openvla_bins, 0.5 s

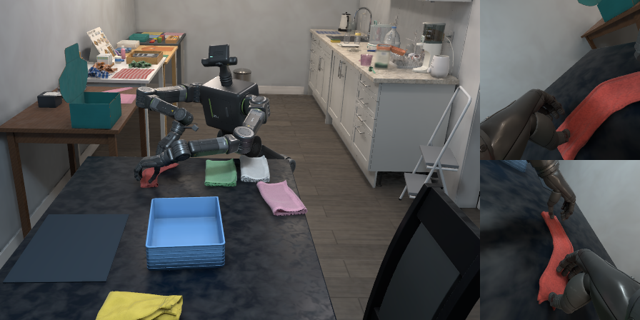R -332 7 2252, -3 93 37, -68 26 -69, 42, tips 15 18 124, 21 75 125, 4 75 125, -13 76 122, -27 78 110. L -406 79 2049, -36 84 40, 92 39 0, 29, tips 15 -25 124, 21 -69 125, 4 -69 125, -12 -69 122, -28 -71 109. Base. Camera 1632, 2 -93 -37

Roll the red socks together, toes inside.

128 129 128 128 128 128 110 128 128 128 128 128 128 128 128 128 128 128 128 128 128 128 128 133 130 128 128 128 79 128 128 128 128 128 128 128 128 128 128 128 128 128 128 128 128 128 128
